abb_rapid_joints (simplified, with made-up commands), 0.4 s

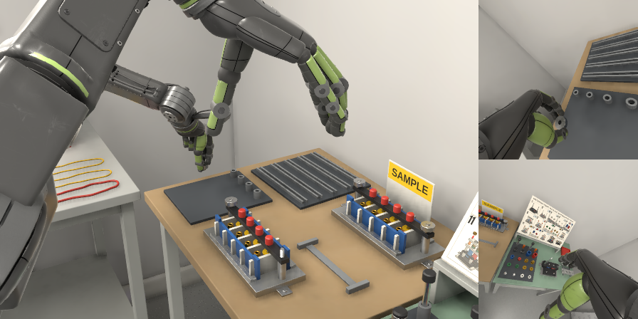R joints 133 50 -83 102 -84 100 -128, 423 -219 1335, 0 0 -100, 100 0 0, 96, tips 15 -12 123, 21 106 124, 4 106 125, -13 107 122, -28 104 102. L joints 83 92 -101 116 44 -80 106, 358 534 933, 1 1 -100, -32 -95 -1, 22, tips 15 -28 125, 24 -65 125, 7 -65 126, -10 -41 60, -21 -40 55. Torso joints 462. Base. Camera 345 -737 1542, 7 90 -43, 99 -10 -3
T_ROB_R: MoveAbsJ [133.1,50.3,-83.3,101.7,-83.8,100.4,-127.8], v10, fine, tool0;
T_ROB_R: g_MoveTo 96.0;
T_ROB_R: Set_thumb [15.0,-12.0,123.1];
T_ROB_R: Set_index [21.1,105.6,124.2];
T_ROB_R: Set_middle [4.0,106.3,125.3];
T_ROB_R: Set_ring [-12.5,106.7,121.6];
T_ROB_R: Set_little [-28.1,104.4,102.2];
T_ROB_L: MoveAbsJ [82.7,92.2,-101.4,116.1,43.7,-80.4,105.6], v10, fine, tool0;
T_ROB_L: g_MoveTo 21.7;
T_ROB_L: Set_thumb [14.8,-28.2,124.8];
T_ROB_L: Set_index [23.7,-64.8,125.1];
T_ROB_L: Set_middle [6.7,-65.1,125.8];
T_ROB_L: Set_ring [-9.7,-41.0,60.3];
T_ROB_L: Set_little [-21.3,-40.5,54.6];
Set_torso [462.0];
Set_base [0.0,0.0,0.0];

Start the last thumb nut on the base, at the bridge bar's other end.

T_ROB_R: Set_thumb [14.9,-12.0,123.1];
T_ROB_L: MoveAbsJ [83.3,81.0,-97.0,121.7,47.5,-94.6,115.0], v300, fine, tool0;
T_ROB_L: g_MoveTo 6.3;
T_ROB_L: Set_thumb [15.3,-34.7,122.8];
T_ROB_L: Set_index [23.5,-62.3,124.3];
T_ROB_L: Set_middle [5.7,-60.1,123.8];
T_ROB_L: Set_ring [-9.7,-42.2,58.2];
T_ROB_L: Set_little [-21.3,-40.5,53.6];
Set_base [0.0,-0.1,0.0];
